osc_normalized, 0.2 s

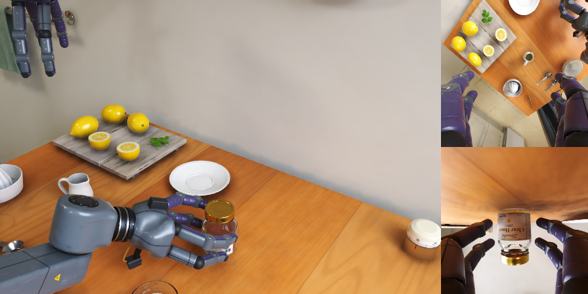R 925 188 49, 86 27 -43, -30 95 0, 83, tips 22 -51 176, 22 52 176, -22 52 176, -22 -52 176. L 620 456 334, 0 0 -100, 0 -100 0, 151, tips 22 88 176, 22 -88 176, -22 -88 176, -22 88 176. Camera 839 -452 620, 14 85 -51, 99 -16 0

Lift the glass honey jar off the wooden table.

[0.056, 0.021, -0.023, -0.003, -0.008, 0.000, 0.01, 0.000, 0.018, 0.000, 0.000, -0.017, 0.000, 0.000, -0.017, 0.000, 0.000, 0.017, 0.000, 0.000, 0.000, 0.000, 0.000, 0.000, 0.000, -1.00, 0.000, 0.000, 0.000, 0.000, 0.000, 0.000, 0.000, 0.000, 0.000, 0.000, 0.000, 0.000]
